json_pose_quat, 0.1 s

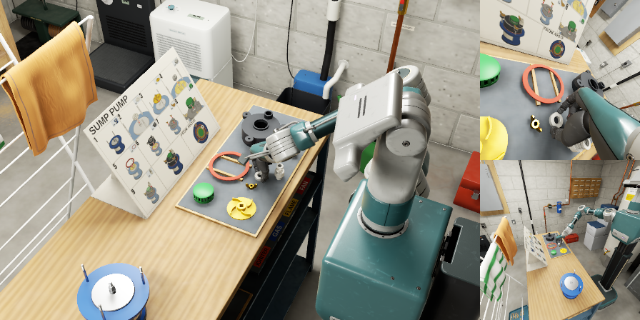R 459 -421 27, 0 -1 -100, 76 -65 0, 15, tips 15 26 124, 15 69 125, 6 44 69, -10 41 61, -21 40 56. Base. Camera -16 620 1194, 33 -64 -70, -89 -45 -1
{"arm": {"position": [0.459, -0.421, 0.027], "rotation": [0.004, 0.909, 0.416, -0.004], "gripper": 0.015, "thumb": [0.015, 0.026, 0.124], "index": [0.015, 0.069, 0.125], "middle": [0.006, 0.044, 0.069], "ring": [-0.010, 0.041, 0.061], "little": [-0.021, 0.040, 0.056]}, "base": [0.000, 0.000, 0.000]}

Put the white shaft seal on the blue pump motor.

{"arm": {"gripper": 0.001, "thumb": [0.016, 0.034, 0.123], "index": [0.016, 0.062, 0.124], "middle": [0.006, 0.044, 0.067], "ring": [-0.010, 0.041, 0.059], "little": [-0.021, 0.040, 0.054]}}
